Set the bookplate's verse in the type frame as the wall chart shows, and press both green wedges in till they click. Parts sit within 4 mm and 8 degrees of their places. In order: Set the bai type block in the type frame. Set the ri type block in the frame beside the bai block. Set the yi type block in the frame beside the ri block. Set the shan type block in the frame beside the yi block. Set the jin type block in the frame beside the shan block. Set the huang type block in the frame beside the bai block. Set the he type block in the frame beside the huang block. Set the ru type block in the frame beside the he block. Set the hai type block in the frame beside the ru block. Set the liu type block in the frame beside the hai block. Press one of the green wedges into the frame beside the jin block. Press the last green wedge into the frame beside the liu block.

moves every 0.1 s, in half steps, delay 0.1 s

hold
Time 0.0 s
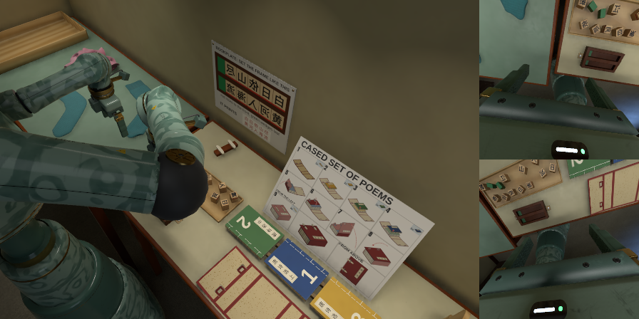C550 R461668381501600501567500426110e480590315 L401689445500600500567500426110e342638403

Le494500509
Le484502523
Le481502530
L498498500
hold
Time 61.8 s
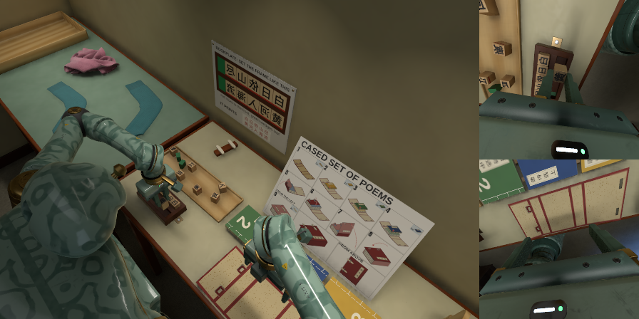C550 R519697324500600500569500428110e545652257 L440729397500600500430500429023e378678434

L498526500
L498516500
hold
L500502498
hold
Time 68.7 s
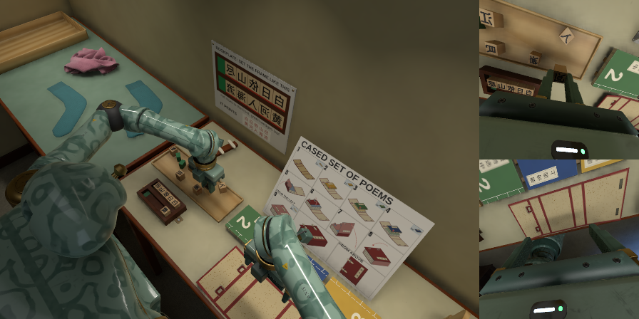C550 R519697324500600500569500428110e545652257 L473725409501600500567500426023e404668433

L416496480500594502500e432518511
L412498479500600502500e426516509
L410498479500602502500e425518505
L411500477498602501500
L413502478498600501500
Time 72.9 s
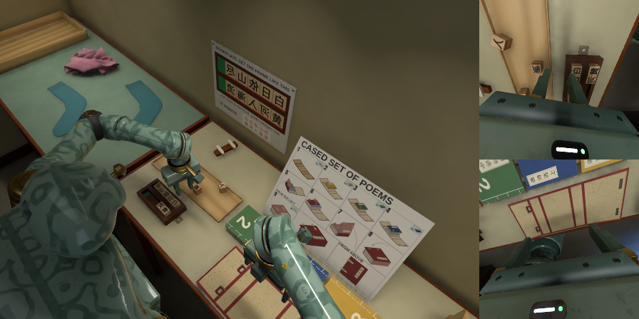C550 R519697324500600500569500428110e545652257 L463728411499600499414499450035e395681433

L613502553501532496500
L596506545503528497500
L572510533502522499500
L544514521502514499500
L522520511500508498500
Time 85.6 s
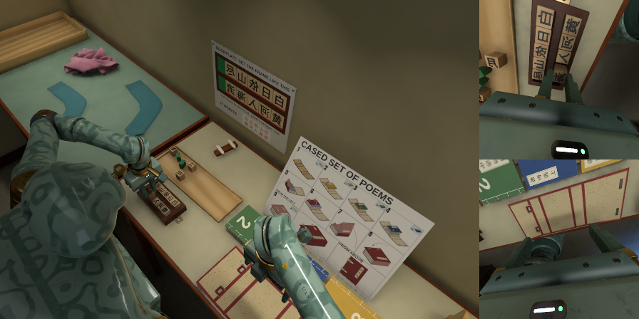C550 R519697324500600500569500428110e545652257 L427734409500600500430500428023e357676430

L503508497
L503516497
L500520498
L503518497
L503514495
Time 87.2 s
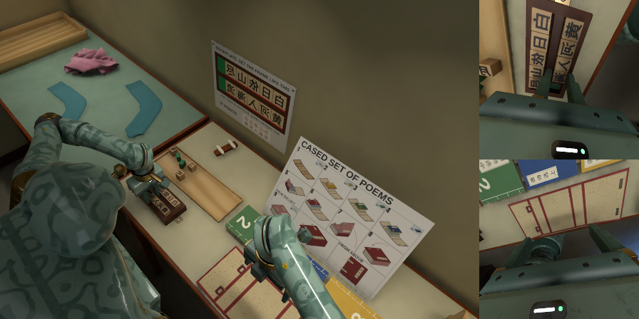C550 R519697324500600500569500428110e545652257 L428738408500600500430500429029e359679430

L499450504500494500506
L502458511500484500500
L503470521500466500500
L506480534500444500500
L507488549500422502500
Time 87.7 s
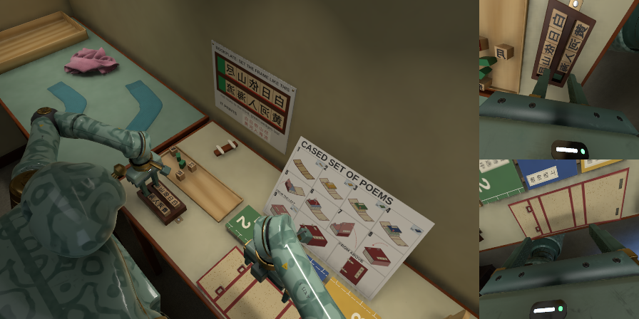C550 R519697324500600500569500428110e545652257 L429728413500600500450500414035e358674431

L509496560500408502500
L512498564500400500500
L511498566502398500500
L511498566502396500500
L510500564502396500500
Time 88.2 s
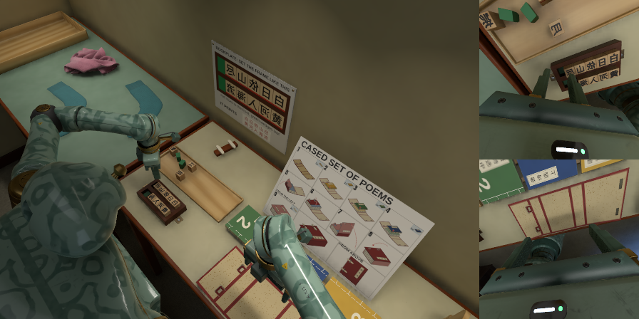C550 R519697324500600500569500428110e545652257 L432728430500600500538500407035e360672432

L512500564502398500500
L511500566502398500500
L511498566502398500500
L510498564502398500500
L512498564502396499500
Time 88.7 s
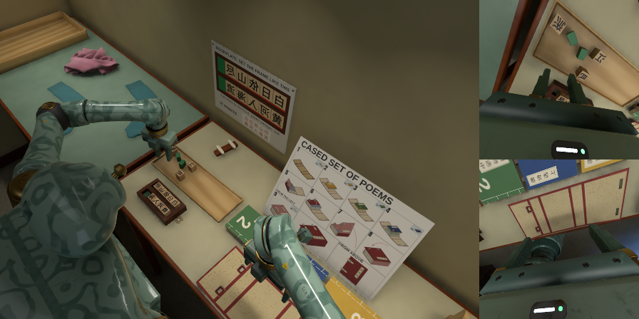C550 R519697324500600500569500428110e545652257 L435728448499600499597500477035e365670433

L511500566502396499500
L510502562502404500500
L509504551502418500500
L505508538502438500500
L503512523502462500500
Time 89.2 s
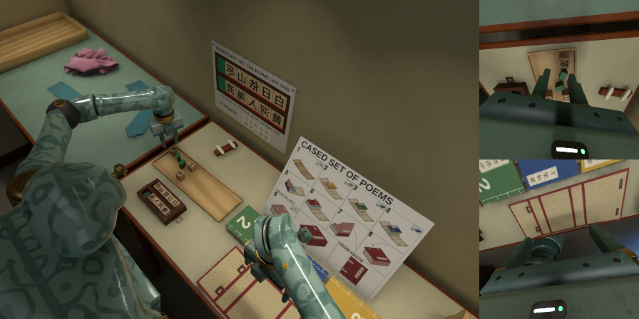C550 R519697324500600500569500428110e545652257 L438729463500600500583500555035e371670435

L502518511500480500500
L501524504
L500522500
L499516498
L499508498
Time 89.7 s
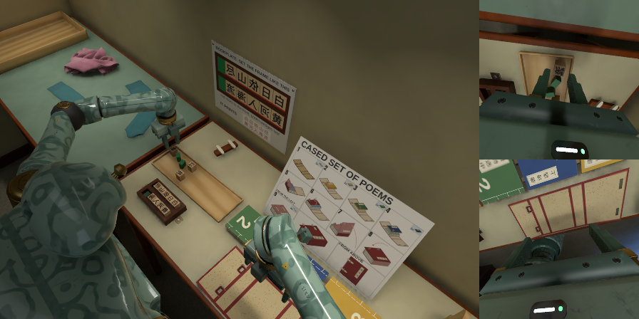C550 R519697324500600500569500428110e545652257 L438734464500600499578501562035e373672435

hold
hold
L500508498
L500516498
L500522498
L498524500500502498500
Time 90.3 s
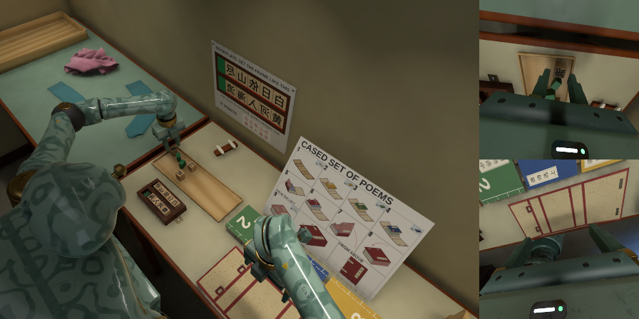C550 R519697324500600500569500428110e545652257 L438737464500600500578501562035e373673435

L498518500
L498510500
hold
L500502500
L500500500500500500479
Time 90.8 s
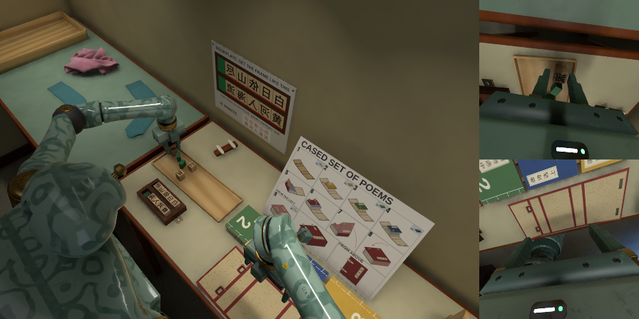C550 R519697324500600500569500428110e545652257 L438741464500600500579500562035e373674434

hold
hold
hold
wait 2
L500486500
L500472500
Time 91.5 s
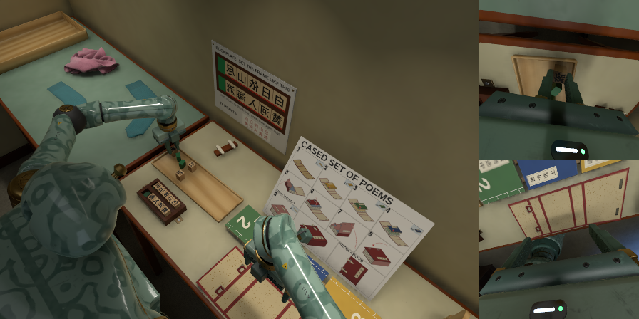C550 R519697324500600500569500428110e545652257 L438740464500600500579500562023e373674434

L499456498
L499446498
L498448491500510500500
L495456485500526502500
L492468473500546502500
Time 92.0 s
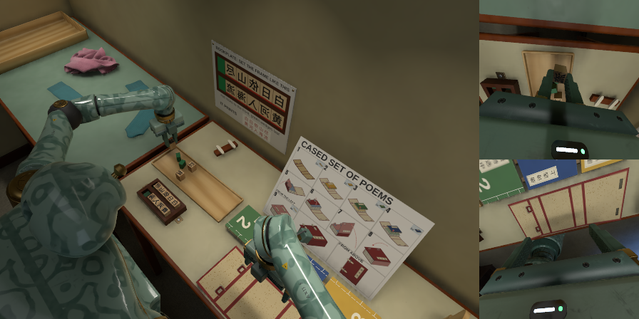C550 R519697324500600500569500428110e545652257 L437728462500600500584500554023e371670435

L489478460500566500500
L485488449500584500500
L483494443498596500500
L481498440498602500500
L482500438498604500500
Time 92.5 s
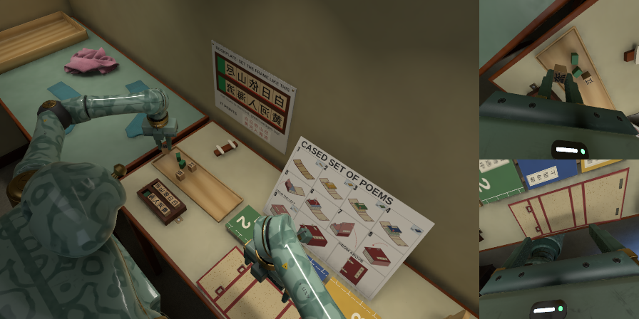C550 R519697324500600500569500428110e545652257 L434725449500600501598500479023e363670433

L482500438498602500500
L483500441498602500500
L483500441500602502500
L481498440500602500500
L482500438498604500500
